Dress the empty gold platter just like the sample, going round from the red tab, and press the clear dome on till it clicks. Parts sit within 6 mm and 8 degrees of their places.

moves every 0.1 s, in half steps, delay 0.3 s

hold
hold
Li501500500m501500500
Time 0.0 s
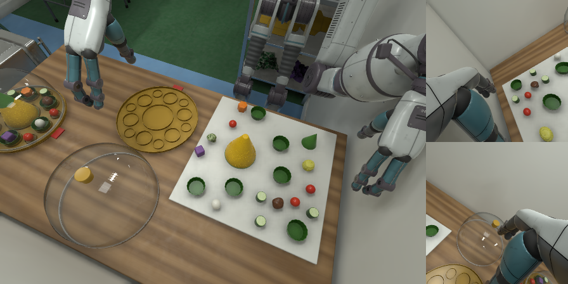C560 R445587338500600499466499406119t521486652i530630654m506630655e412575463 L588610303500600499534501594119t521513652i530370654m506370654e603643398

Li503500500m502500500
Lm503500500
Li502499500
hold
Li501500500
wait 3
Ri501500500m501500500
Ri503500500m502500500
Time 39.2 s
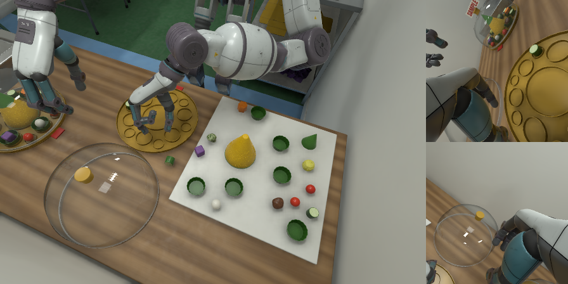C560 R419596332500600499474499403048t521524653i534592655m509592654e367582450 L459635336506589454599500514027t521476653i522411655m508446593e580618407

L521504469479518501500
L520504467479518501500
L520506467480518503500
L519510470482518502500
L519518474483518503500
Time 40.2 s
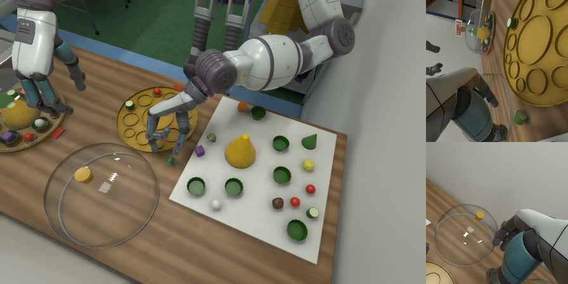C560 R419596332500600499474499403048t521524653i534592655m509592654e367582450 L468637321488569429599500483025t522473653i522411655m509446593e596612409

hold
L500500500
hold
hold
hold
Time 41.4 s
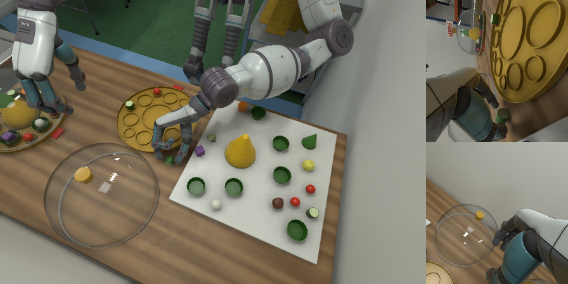C560 R419596332500600499474499403048t521524653i534592655m509592654e367582450 L469649320486568428598500481019t522469653i522414655m509446593e597614412

Lt500496500i500505500
Lt500499500i500502500
Lt500497499i500503499m500500499
Lt500494498i501506498m500500496
L500494500t500496499i500504499
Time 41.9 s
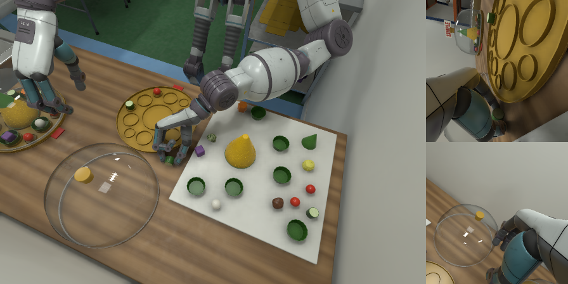C560 R419596333500600499474499403048t521524653i534592655m509592654e367582450 L469651320486568428598500481011t522465653i523420655m509446593e597615413

L500482500t500495499i500504499m500500496
L498468504506498499500i501504499m500500496
L493458511515494498500m500500496
L486458520526490496500i501505499m500500496
L485468525532488495500t501495499m500500497
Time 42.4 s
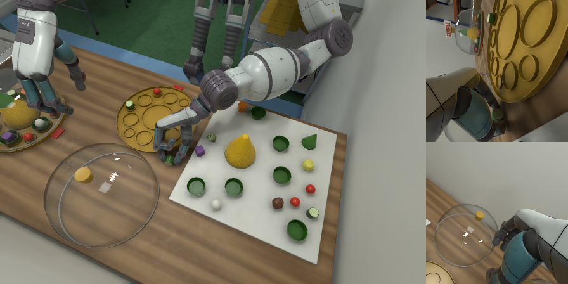C560 R419596332500600499474499403048t521524653i534592655m509592654e367582450 L469650320486568428598500481010t521464653i523421655m509446589e597615413

L485476525535488495500
L485484525537488496500t501494499i500506499m500500498
L484488524537488496500t501493498i501507498m500499497
L484490524536488497500t501492498i501508498
L486492523537488499500t501491498i501509498m500499498
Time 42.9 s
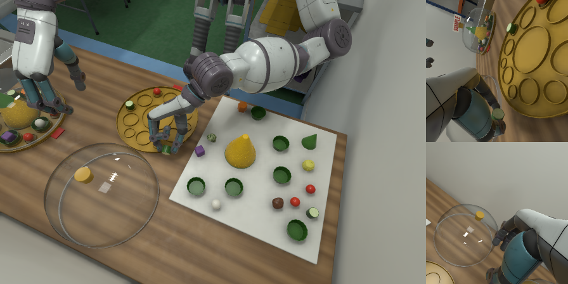C560 R419596332500600499474499403048t521524653i534592655m509592654e367582450 L467642326493582442599500488010t521464653i524422655m509445583e592612407

L487494524537488499500t501492498i501507498m500500498
L487496524537488499500t501493499i501506498
L487496524536488501500t501495499
L489500523536486501500t501496499i501504499m500500501
L489500523536486501500i500504499m500500502
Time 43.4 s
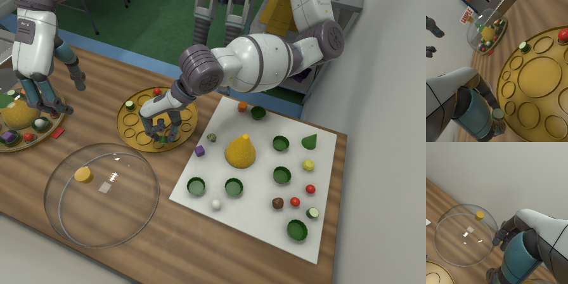C560 R419596332500600499474499403048t521524653i534592655m509592654e367582450 L464640333500595470600500499010t521463653i523422655m509444580e584610402

L487500524535488504500m500500503
L490500522535488504500
L490504525535488504500
L489504523535488504500
L491506524536488506500
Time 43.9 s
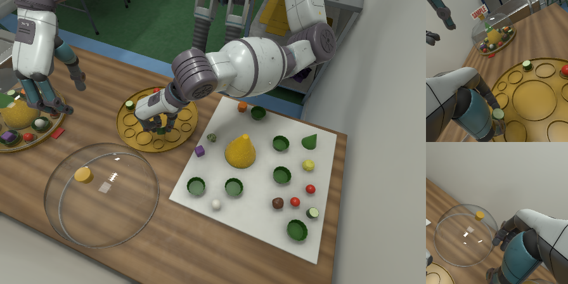C560 R419596332500600499474499403048t521524653i534592655m509592654e367582450 L461640340500600501600500510010t522464653i523422655m509445581e578611401

L491506524535488507500
L492510526535488507500
L490510525534488510500
L491512524534486510500
L492514526534486510500
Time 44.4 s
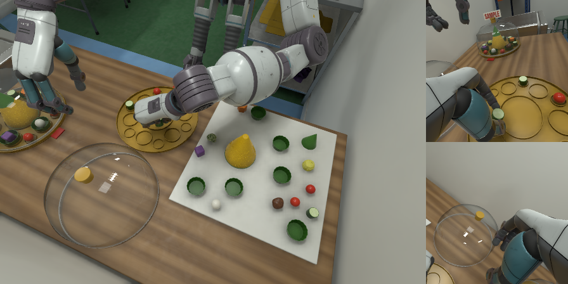C560 R419596332500600499474499403048t521524653i534592655m509592654e367582450 L458641348494595531598500520010t522464653i523422655m509445582e574614402

L493516523531488509500
L493520523529490508500
L494522518521492508500
L496524512515496505500
L497522507508498502500
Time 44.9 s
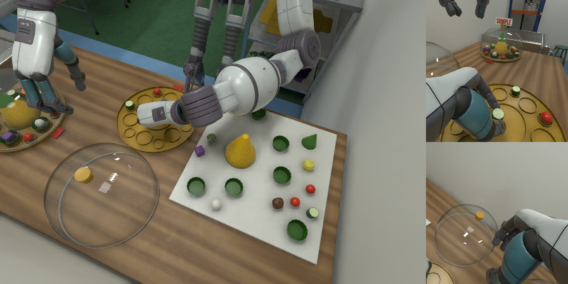C560 R419596332500600499474499403048t521524653i534592655m509592654e367582450 L455643355482581555595500531010t522464653i523422655m509445582e572620407

L499510503
hold
hold
hold
L500506500t500497499i500503499
